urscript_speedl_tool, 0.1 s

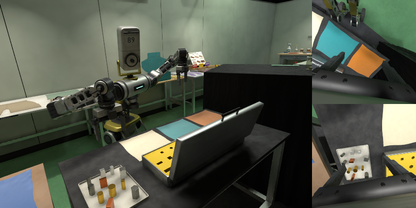R -216 355 720, 0 100 0, 76 0 65, 110. L 180 275 1341, 0 100 0, 53 0 85, 110. Base. Camera 557, -2 31 95, 100 6 0

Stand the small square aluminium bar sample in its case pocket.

speedl(in_tool([-0.004, -0.021, 0.090, 0.00, 0.00, 0.00]), a=5) # right
rq_move(28) # right
speedl(in_tool([0.000, 0.000, 0.000, 0.00, 0.00, 0.00]), a=5) # left
rq_move(0) # left
set_base([0.000, 0.000, 0.00])
